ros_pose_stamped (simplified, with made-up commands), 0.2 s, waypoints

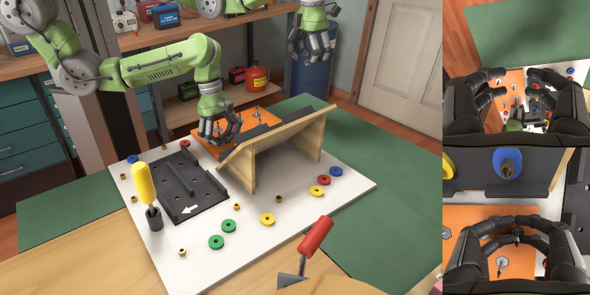R 390 -134 37, 21 -16 -97, -63 -78 0, 0, tips 18 -8 130, 18 5 130, -18 10 131, -18 -9 130. L 585 70 204, 1 0 -100, 65 -76 0, 30, tips 18 23 131, 18 -23 131, -18 -23 131, -18 23 131. Base. Camera 636 -791 529, -29 76 -59, 95 31 -7
right_pose: {position: {x: 0.3903, y: -0.1345, z: 0.0373}, orientation: {x: 0.934, y: -0.332, z: 0.125, w: 0.042}}
right_gripper: {position: 0.0000}
right_thumb: {thumb_x: 0.0184, thumb_y: -0.0084, thumb_z: 0.1298}
right_index: {index_x: 0.0184, index_y: 0.0048, index_z: 0.1299}
right_middle: {middle_x: -0.0184, middle_y: 0.0099, middle_z: 0.1306}
right_ring: {ring_x: -0.0184, ring_y: -0.0091, ring_z: 0.1303}
left_pose: {position: {x: 0.5849, y: 0.0697, z: 0.2042}, orientation: {x: 0.938, y: 0.346, z: 0.003, w: 0.001}}
left_gripper: {position: 0.0299}
left_thumb: {thumb_x: 0.0184, thumb_y: 0.0227, thumb_z: 0.1308}
left_index: {index_x: 0.0184, index_y: -0.0232, index_z: 0.1307}
left_middle: {middle_x: -0.0184, middle_y: -0.0232, middle_z: 0.1307}
left_ring: {ring_x: -0.0184, ring_y: 0.0232, ring_z: 0.1307}
base: {forward: 0.0000, left: 0.0000, turn_left: 0.000}

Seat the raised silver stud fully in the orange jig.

right_pose: {position: {x: 0.3902, y: -0.1346, z: 0.0346}, orientation: {x: 0.934, y: -0.332, z: 0.125, w: 0.042}}
right_thumb: {thumb_x: 0.0184, thumb_y: -0.0065, thumb_z: 0.1293}
right_index: {index_x: 0.0184, index_y: 0.0027, index_z: 0.1288}
right_middle: {middle_x: -0.0184, middle_y: 0.0063, middle_z: 0.1290}
right_ring: {ring_x: -0.0184, ring_y: -0.0055, ring_z: 0.1289}
left_gripper: {position: 0.0298}
left_thumb: {thumb_x: 0.0184, thumb_y: 0.0226, thumb_z: 0.1307}
left_index: {index_x: 0.0184, index_y: -0.0229, index_z: 0.1310}
left_middle: {middle_x: -0.0184, middle_y: -0.0229, middle_z: 0.1310}
left_ring: {ring_x: -0.0184, ring_y: 0.0229, ring_z: 0.1310}
base: {forward: 0.0001, left: 0.0000, turn_left: 0.000}
